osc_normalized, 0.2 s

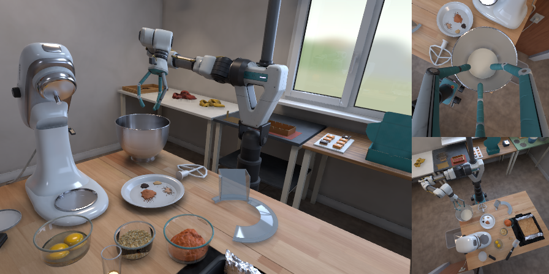R 416 -282 219, 36 17 -92, -2 -98 -19, 56, tips 0 -34 199, 30 17 199, -30 17 199. Base. Camera 1115 559 493, -74 -57 -34, -63 77 8

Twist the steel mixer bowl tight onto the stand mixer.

[-0.071, -0.126, -0.073, -0.009, 0.036, 0.105, 0.36, 0.000, 0.000, 0.000, 0.000, 0.000, 0.000, 0.000, 0.000, 0.000, 0.000, 0.000, 0.000]
